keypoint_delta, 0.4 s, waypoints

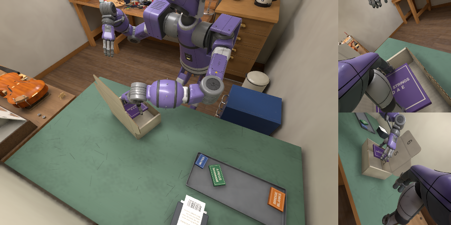R -341 525 848, -18 97 -17, 18 -14 -97, 64, tips 15 7 124, 21 87 125, 4 86 126, -12 87 122. L -183 642 522, -1 100 1, 70 2 -71, 96, tips 16 14 122, 21 -103 125, 4 -104 125, -13 -105 122. Base. Camera 747, 0 80 60, 100 0 0

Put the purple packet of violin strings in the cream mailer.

R500500500t500501500i500499500r500500500 L497571506495499506507500494t498490502i500508502m501506501r500500500 B500500500
